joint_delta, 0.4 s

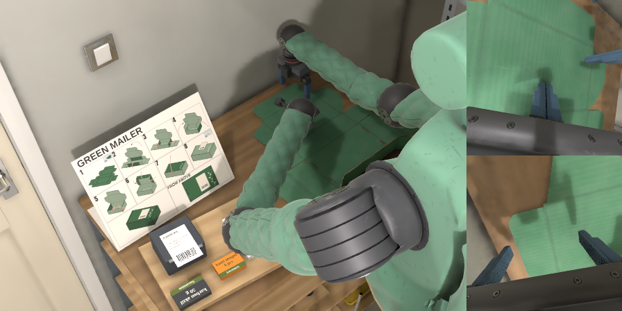R joints 48 3 -8 36 8 -87 83, 984 -253 40, -7 0 -100, -98 -17 7, 110. L joints 38 4 -61 67 24 -51 65, 850 -198 19, 46 -35 -82, 6 -90 42, 0. Torso joints 917. Base. Camera -336 614 1515, 60 -28 -75, -49 -87 -7

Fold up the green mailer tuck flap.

R520495497459496522500500 L497492499475500517494505
